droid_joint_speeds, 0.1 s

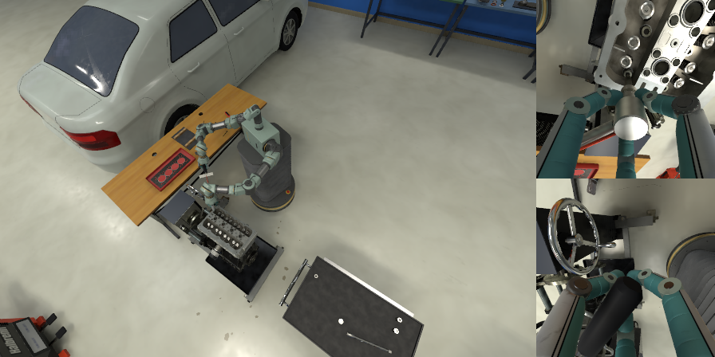R joints 78 38 -69 110 119 -129 -48, 520 -189 936, 22 -4 -98, -92 33 -22, 5, tips 0 -10 147, 9 5 147, -9 5 147. L joints 98 26 -91 68 121 -109 -34, 651 198 982, 17 5 -98, 35 93 11, 15, tips 0 21 146, 12 -5 145, -12 -6 145. Torso joints 323. Base. Camera 627 1046 2515, -25 -43 -87, -78 62 -9

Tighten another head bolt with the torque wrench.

[-0.06, -0.26, 0.35, -0.88, -0.26, -0.04, -1.20, 0.98, 0.000, 0.000, 0.000, 0.000, 0.000, 0.000, 0.000, 0.000, 0.000, 0.04, 0.00, -0.07, 0.02, 0.02, 0.07, 0.46, 0.81, 0.000, 0.000, 0.000, 0.000, 0.000, 0.000, 0.000, 0.000, 0.000, 0.000, 0.000, 0.000, 0.00]
